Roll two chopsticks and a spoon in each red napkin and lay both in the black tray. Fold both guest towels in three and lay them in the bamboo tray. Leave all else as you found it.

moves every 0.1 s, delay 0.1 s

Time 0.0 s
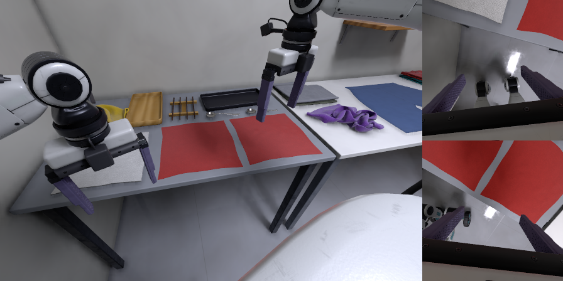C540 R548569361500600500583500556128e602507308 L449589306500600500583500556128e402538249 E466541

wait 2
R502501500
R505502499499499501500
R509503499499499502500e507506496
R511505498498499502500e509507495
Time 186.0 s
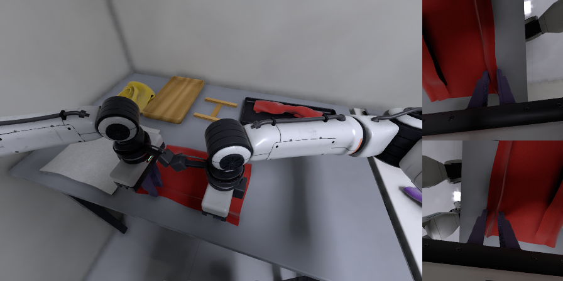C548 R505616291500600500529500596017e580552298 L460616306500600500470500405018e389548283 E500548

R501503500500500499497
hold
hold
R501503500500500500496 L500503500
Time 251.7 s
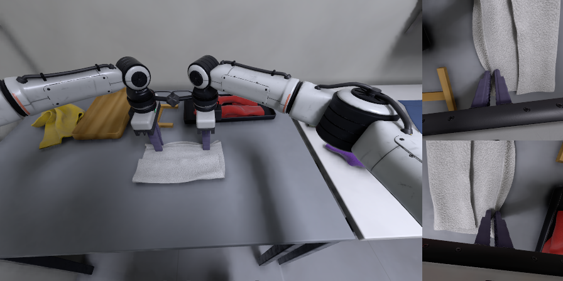C548 R495615345500600500496500600008e556546302 L454615344500600501503501400010e401540292 E500548

hold
hold
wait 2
R501502500500500500507
hold
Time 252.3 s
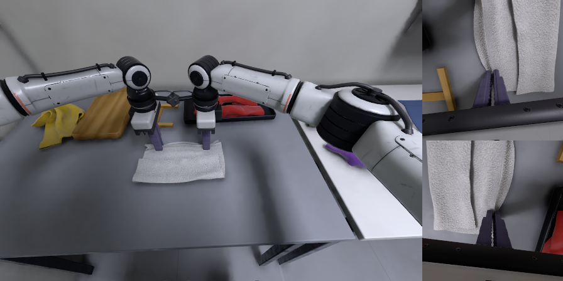C548 R495615346499600500496500600005e557546302 L455615345500600500504500400006e401540292 E500548

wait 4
R500501500 L499501499
R500499500 L499499499e498495499
R501494500e501493501 L500495499501500500500
R501490499502500500500 L500490498502500500500
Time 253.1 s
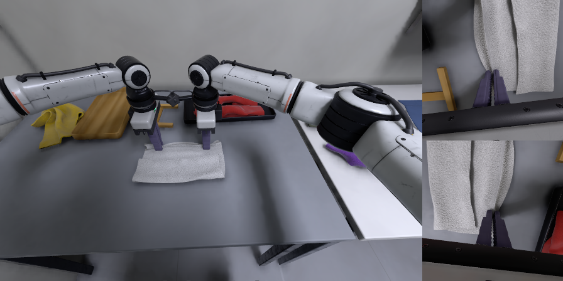C548 R495615345500600500496500600005e557545302 L454615344500600500503500400006e401538292 E500548

R500487497504501500500 L500487497504500500500
R500487496505501500500 L500487497505500501500
R500487495507500500500 L500487495507500501497
R501488493508500500500 L500488492509500500500
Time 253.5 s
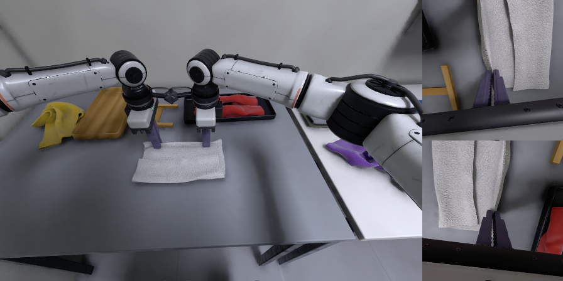C548 R495609344500600507497493600005e562541302 L455609343500600507503507400006e397535290 E500548

R501490491509500500500 L500490491510500500500
R501492490510500500500 L500492491510500500500
R501494489510500500500 L501494489510500500500
R500496489510500500500 L500496488510500501500
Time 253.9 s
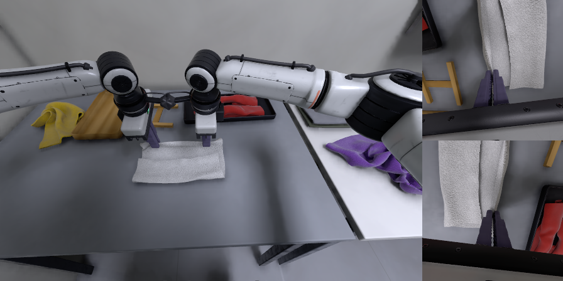C548 R496605340499598522497478598005e568539302 L455605339500597522503522403004e390533285 E500548

R500498488510500500500 L500498488510500501507
R500500488510500500500 L500500489510500501500
R501502488510500500500 L500502488510500500500
R501503489510500500500 L500504488510500500507
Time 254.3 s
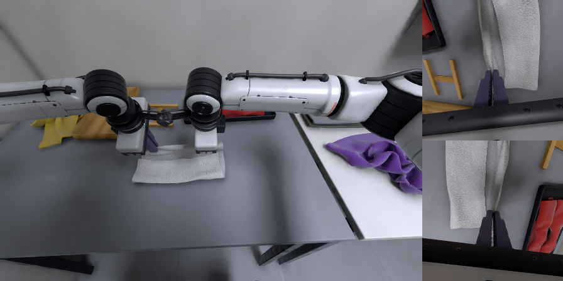C548 R496604335499594535497465594005e571539301 L455604334499593536503536407005e387534282 E500548

R501506489510500500500 L500506489510500501500
R501508490510500500500 L500508491510500501500
R501508492509500500500 L500508492509500501500
R500507493507500500500e496503500 L500507493508500500500
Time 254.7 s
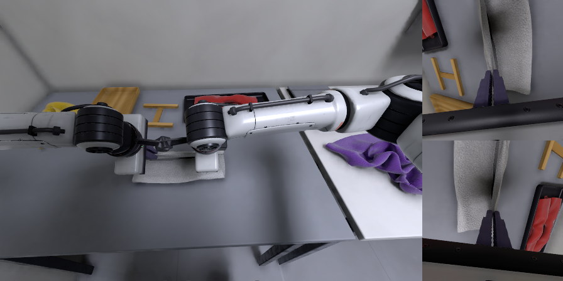C548 R496607330498586551497449586005e572541301 L455607329498586551503551414005e384538279 E500548

R500505495505500500500e497501500 L500505495505500500500
R500503497503500500500e497502500 L500503497503500500500
R500502499e499502500 L500502499
R500501500e499500500
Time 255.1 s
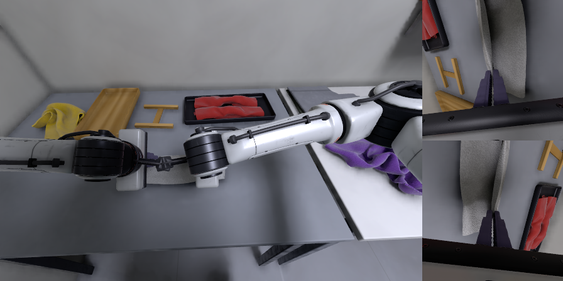C548 R496609328498582557497443582005e571543301 L455610327498582557503557418005e383540278 E500548

Re499500500 L500500500
R500500500501500500500
hold
hold
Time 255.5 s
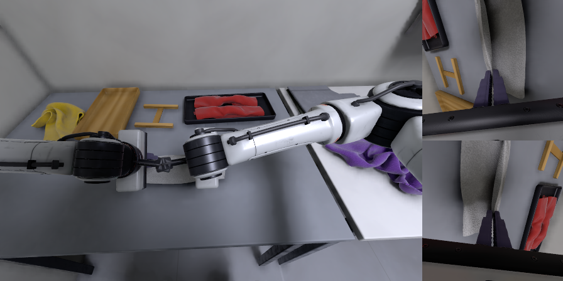C548 R496609328498582557497443582005e571543301 L455610327498582557503557418005e383540278 E500548

hold
R500500499 L500500499
R501500497 L500500498
R501500496 L500500498
R500500496 L500501498
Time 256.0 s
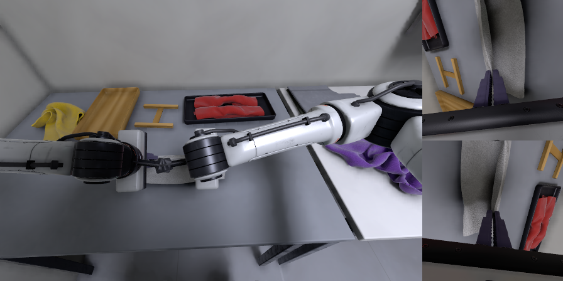C548 R496609327498582557497443582005e571543301 L455609326498582557503557418005e383540278 E500548

R500500496 L500501498
R500500497 L500500498
R500500498
hold
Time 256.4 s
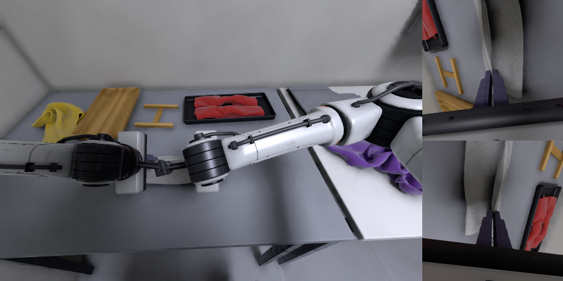C548 R496609326498582557497443582005e570543301 L455610326498582557503557418005e383540278 E500548

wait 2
R500500500500500500540 L500500500500500500540
R500500500500500500540 L500500500500500500540
R500500500500500500540 L499500500501500500540
R500500500500500500539 L499500500501500500540
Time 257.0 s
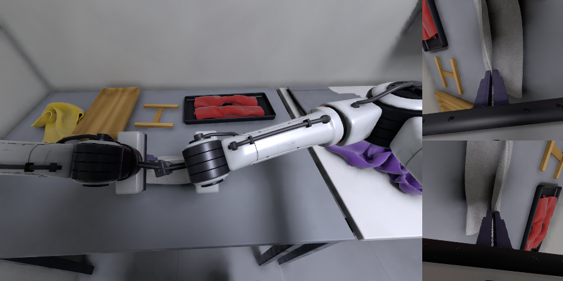C548 R496609326498582557497443582017e570543301 L455610326498582557503557418005e383540278 E500548

L500500500500500500535
hold
hold
hold
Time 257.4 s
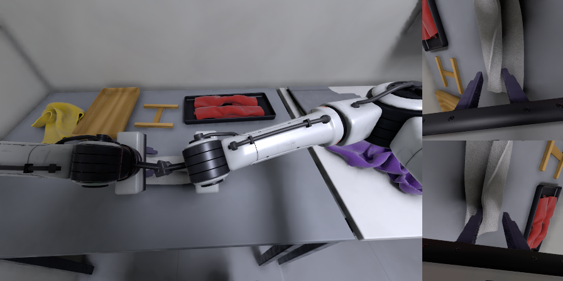C548 R496609326498582557497443582046e570543301 L455610326498582557503558418046e383540278 E500548

hold
hold
R500499500 L500499499
R500498499 L500497499
R500496499 L500496499
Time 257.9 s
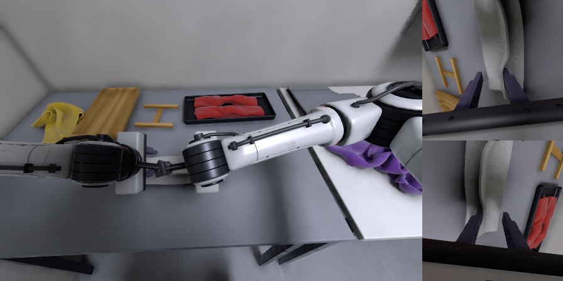C548 R496609326498582557497443582046e570543301 L455609325498582557503558418046e383540278 E500548

R501494499 L500494498
R501493499499500500500 L500493498498500500500
R500493499496500500500 L500493499496500500500
R500494501493500500500 L499495501493500500500
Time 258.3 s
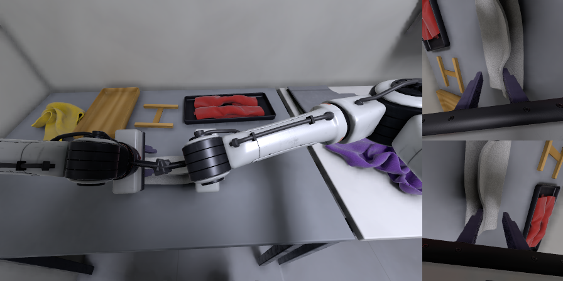C548 R496607325498582557497443582046e571542301 L455607325498582557503557418046e383539278 E500548

R500495503489500499500 L499496502489500500500
R500496504486500499500 L500496503487500500500
R499496504485500500500 L501495503485500499500
R499496503485500500500 L501496502485500499500
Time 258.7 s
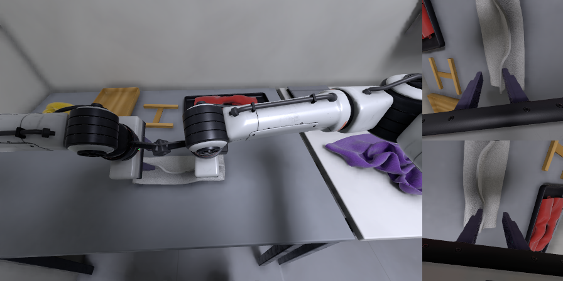C548 R496604326499591540497460591046e572540301 L455605326498591541503541409046e384534279 E500548

R500496503486500500500 L500496502486500500500
R500497503489500500500 L500497502489500500500
R500498502493500500500 L500498501493500499500
R499499500497500500500 L500499500
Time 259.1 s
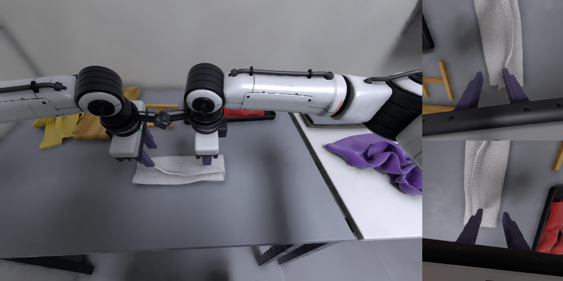C548 R496603328499598522497478597046e571539301 L455603326499597523503523403046e387533282 E500548

L500499500499499500500
hold
L500500501
hold
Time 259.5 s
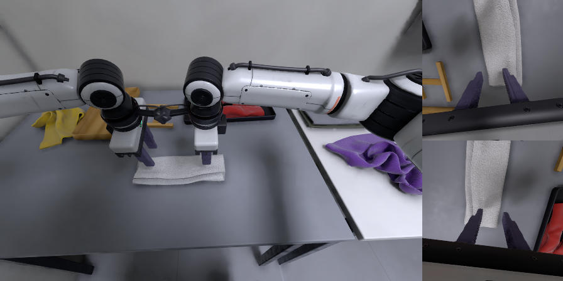C548 R496602328499598521497479598046e571539301 L455603326499598521504521402046e387533282 E500548

R502500501 L500500500500501500514
R504499501499500500500 L500501500500503500500
R507497501498500500500 L499501499500506501500
R511495501498500500500e509494499 L498501499500509501500e497496497
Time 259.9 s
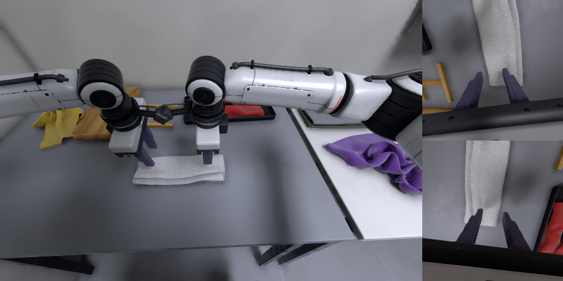C548 R497602328499598519497481598046e572539301 L455603326500598521499521402060e387533282 E500548

R516494501497500499500 L498501499500513500500
R519493502496500499500 L497501498499515500500
R520492502496500500500 L498501498499516501500
R521492502496500500500 L498501499499517501500
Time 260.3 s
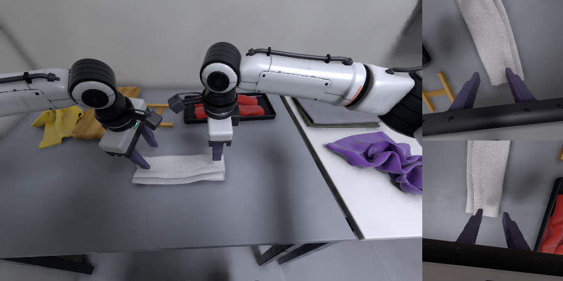C548 R505598329499599514496486599046e578536300 L454603326504598520478520405060e384532280 E500548

R520492502496500500500 L498501499499517501500
R520492502496500500500 L497501498499517501500
R521492502496500499500 L497501498499517500500
R521491502496500499500 L497501498500516500500
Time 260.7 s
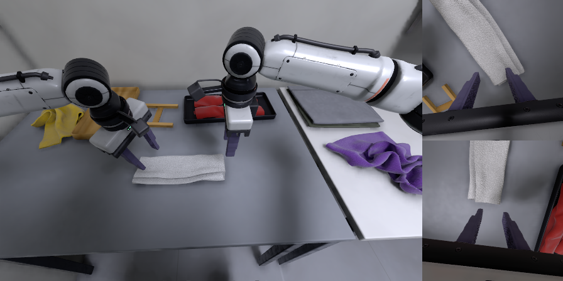C548 R513595329499600509496491600046e583536298 L453603325507598517456518412060e383532278 E500548

R520491502496500500500 L497502498500516501500
R520492501496500500500 L498502498499517501500
R519493502496500500500 L498501498499517501500
R516494502497500499500 L497501498499516501500
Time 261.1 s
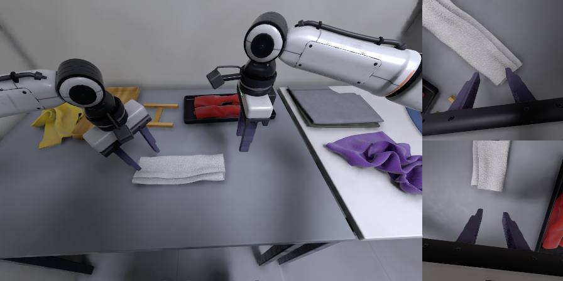C548 R522591330499600503496497600046e589535296 L452604324510599514435517426060e381533276 E500548

R512495501498500499500 L497501498499516501500e497496497
R508497501 L497501498499517500500
R505499501499500500500 L497501498500517500500
L497502498500516501500
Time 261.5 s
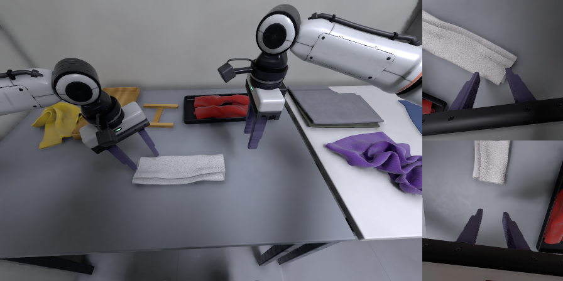C548 R527590331500600500496500600046e592534295 L450605323512599510416516448060e380533275 E500548

L497501498499516501500
L497501498499517501500
L497501498499517501500
L497501498499516501500
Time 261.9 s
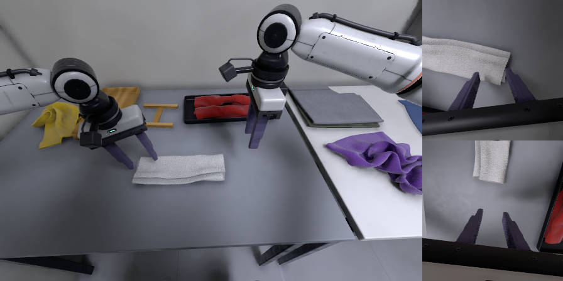C548 R527590331500600500496500600046e592534295 L449605322513599505405514471060e380534275 E500548

L497502498499516500500
L497503498499515500500
L498504498500512501500
L499506499500508501500
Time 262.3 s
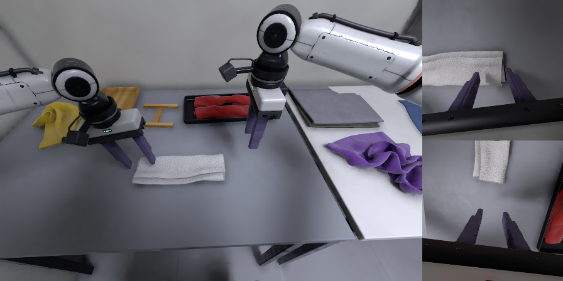C548 R527590331500600500496500600046e592534295 L448606322513599501401513491060e380534275 E500548

L499508499500504500500
L499510500
L500511500
L500511500500500500500
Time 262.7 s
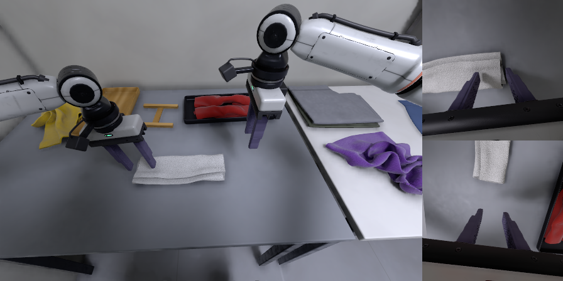C548 R527590331500600500496500600046e592534295 L448610321513599501401513496060e380536275 E500548

L500510500
L500509500
L500508500
L500505500e502498502
